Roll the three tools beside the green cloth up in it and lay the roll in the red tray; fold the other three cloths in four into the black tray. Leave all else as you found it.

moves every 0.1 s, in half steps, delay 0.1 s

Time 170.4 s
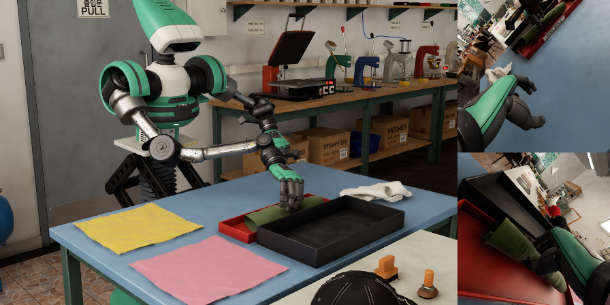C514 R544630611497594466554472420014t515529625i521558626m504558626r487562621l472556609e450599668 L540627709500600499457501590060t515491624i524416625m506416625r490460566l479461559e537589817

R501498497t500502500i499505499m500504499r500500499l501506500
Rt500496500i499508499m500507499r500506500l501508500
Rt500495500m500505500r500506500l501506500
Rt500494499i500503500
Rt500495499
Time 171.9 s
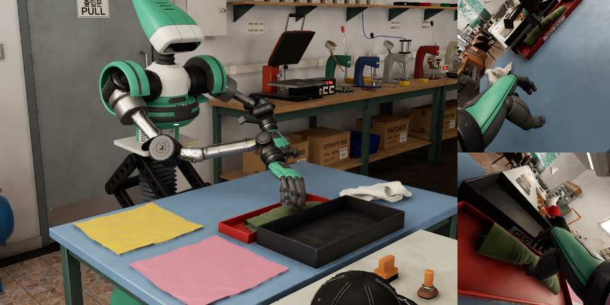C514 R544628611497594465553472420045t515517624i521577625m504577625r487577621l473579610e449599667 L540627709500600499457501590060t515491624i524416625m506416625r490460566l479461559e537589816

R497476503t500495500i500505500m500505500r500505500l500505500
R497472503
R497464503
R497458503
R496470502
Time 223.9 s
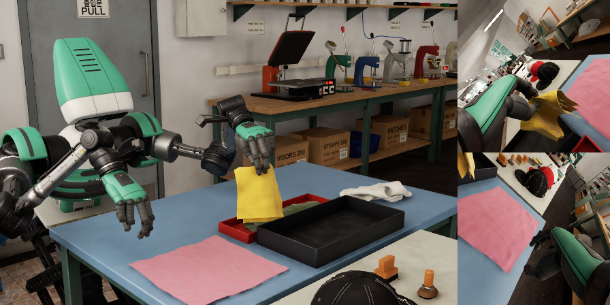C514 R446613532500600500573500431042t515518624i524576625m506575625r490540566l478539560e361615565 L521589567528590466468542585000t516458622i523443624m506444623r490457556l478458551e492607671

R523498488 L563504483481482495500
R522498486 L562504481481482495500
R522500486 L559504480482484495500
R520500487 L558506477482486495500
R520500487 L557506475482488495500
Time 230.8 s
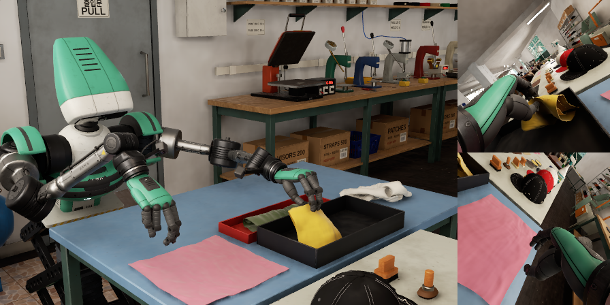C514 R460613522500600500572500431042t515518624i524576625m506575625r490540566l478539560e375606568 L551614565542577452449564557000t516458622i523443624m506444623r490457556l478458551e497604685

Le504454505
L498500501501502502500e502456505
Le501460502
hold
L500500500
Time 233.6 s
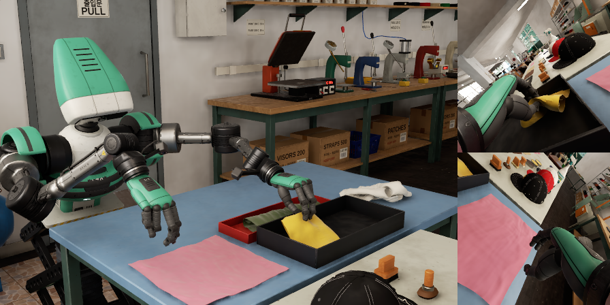C514 R460613522500600500572500431042t515518624i524576625m506575625r490540566l478539560e375606568 L547622571535585461443552564000t516458622i523443624m506444623r490457556l478458551e499594689

L496508506506500504500
L496508506506500504500
L496508506507500506500e499490498
L496508506505500507500e500490500
L495506504505500507500
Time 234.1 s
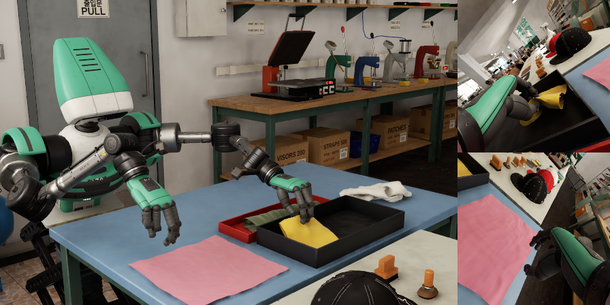C514 R460613522500600500572500431042t515518624i524576625m506575625r490540566l478539560e375606568 L546624572531589466441546566000t516458622i523443624m506444623r490457556l478458551e498592689

L495508504507500506500
L495506504507500506500
L496508506507500506500
L493508505507502506500
L495508504507502506500
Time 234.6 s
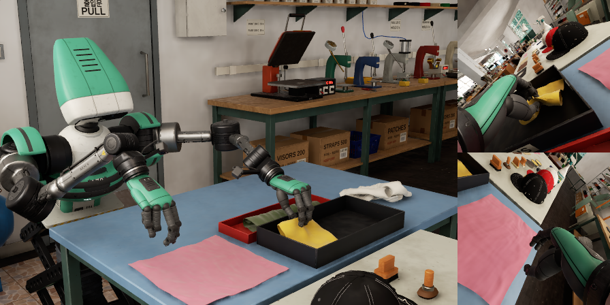C514 R460613522500600500572500431042t515518624i524576625m506575625r490540566l478539560e375606568 L545627574526592471439539569000t516458622i523443624m506444623r490457556l478458551e498592688

L495506504507500506500
L495506504508500508500
L495506504508500508500
L497506503507500506500
L497506503506500504500
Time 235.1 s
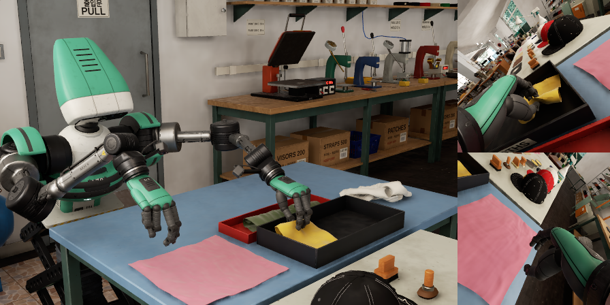C514 R460613522500600500572500431042t515518624i524576625m506575625r490540566l478539560e375606568 L544629575520595477437531572000t516458622i523443624m506444623r490457556l478458551e498591687

L499504503503500503500
L499502503503500503500
hold
hold
hold
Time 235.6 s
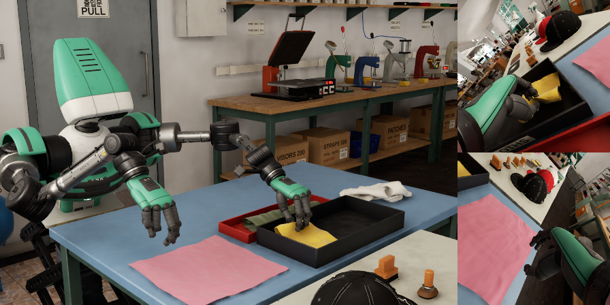C514 R460613522500600500572500431042t515518624i524576625m506575625r490540566l478539560e375606568 L543630575518596479437528572000t516458622i523443624m506444623r490457556l478458551e498591686

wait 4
Lt500494498i499504499m500503499r500501501
Lt500500501i500501500m500499500r500501502l501501503
L499496503t499509502i500495501m501494501r500501505l501503505
Lt499512502i500493501m501493502r500502506l500502504
L500496500t499512502i500493501m500493502r500501504
L500496500t500507501i500495501m500495501l500500502
L500494500t500505500i500496500m500496500r500500502
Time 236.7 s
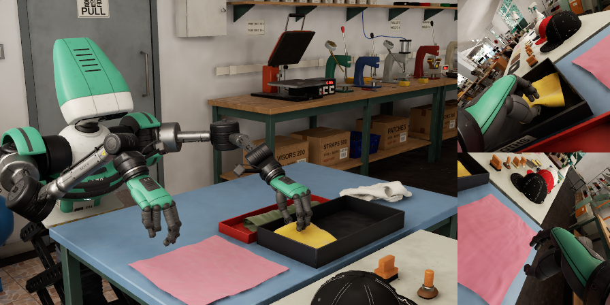C514 R460613522500600500572500431042t515518624i524576625m506575625r490540566l478539560e375606568 L543629575518596479436528572019t515470624i523436625m506436626r490459562l478461556e498591686

L499492503m500497500
L499488503t500503500i500497500m500497500r500500502l500500502
L497486503t500503500i500497500m500497500r500500502
L496482502t500504500i500496500m500496500
L496480502r500501501l501500501
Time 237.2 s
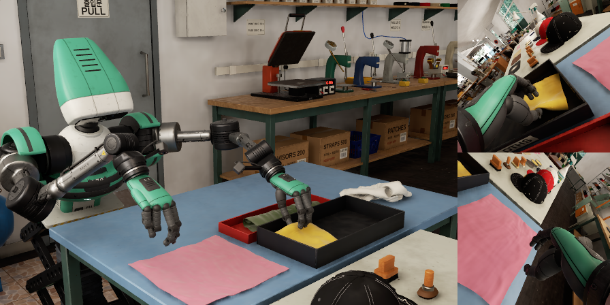C514 R460613522500600500572500431042t515518624i524576625m506575625r490540566l478539560e375606568 L543627576518596479437528572029t515475624i523431625m506431625r490459565l478461559e498590687

L499472503t500503500i500497500m500497500
L497464503
L498454505t500503500i500497500m500497500e497478503
L496448506m500498500e496472502
L496456506e497480503
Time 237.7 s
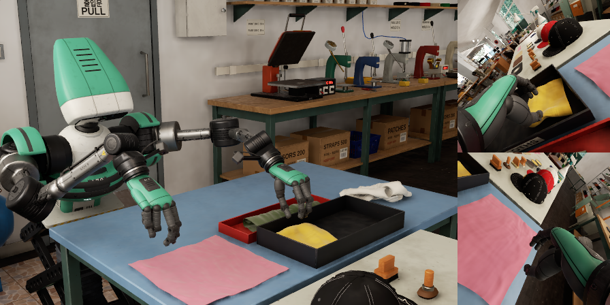C514 R460613522500600500572500431042t515518624i524576625m506575625r490540566l478539560e375606568 L543618577518596479436528572038t515479624i523427625m506426626r490460566l479461559e497586687

hold
R500500500
hold
hold
L489492494501502502500t501501500i500499500m500499500
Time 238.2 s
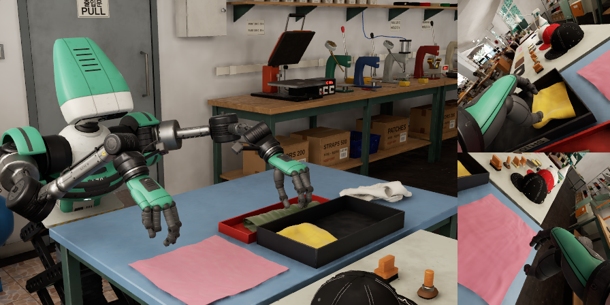C514 R460613522500600500572500431042t515518624i524576625m506575625r490540566l478539560e375606568 L542614577518596480436527572040t514480624i523426625m506426626r490460566l479461559e497585687

L478488486503502503500
L465484474507504506500
L453484468510506509500t500501500
L444486463513508510500
L441490460512508508500
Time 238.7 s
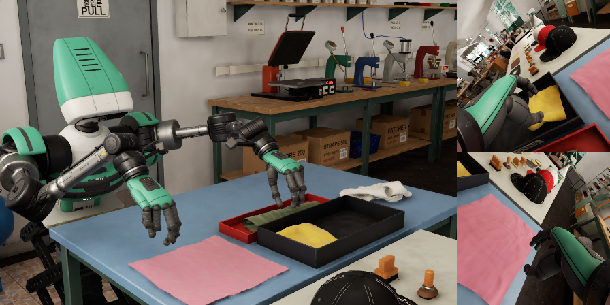C514 R460613522500600500572500431042t515518624i524576625m506575625r490540566l478539560e375606568 L534611572513598484438520576042t515481624i523425625m506425626r490460566l479461559e494582679

L440494459510508509500
L441500460510506509500e474488450
L441506460510506509500e471490449
L441510460510504507500e470496448
L443514460510504507500e467500449
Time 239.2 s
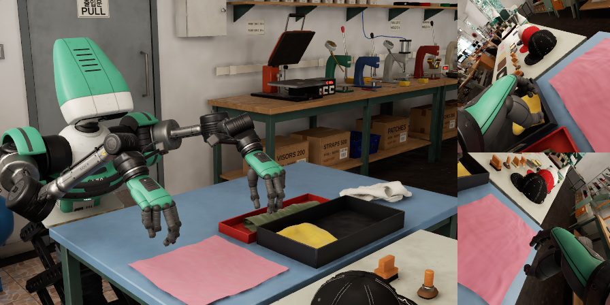C514 R460613522500600500572500431042t515518624i524576625m506575625r490540566l478539560e375606568 L519611562505600494441508581042t515482624i523425625m506425626r490460566l479461559e487580666

L447518464510504507500e467504455
L459516472506504504500e476504465
L472512482503502503500e483502477
L485506491
hold
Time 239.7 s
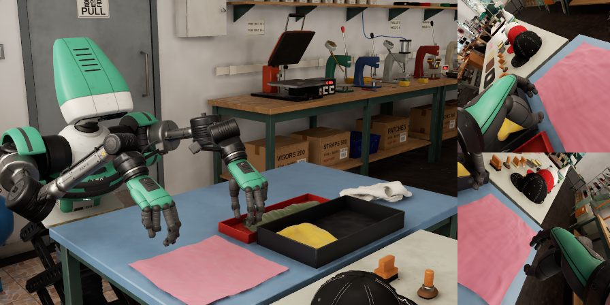C514 R460613522500600500572500431042t515518624i524576625m506575625r490540566l478539560e375606568 L508615554500600500443500582042t515482624i523425625m506425626r490460566l479461559e482581658

hold
hold
R501508493 L503510501
R504520485 L504520498
R508536479 L505534498
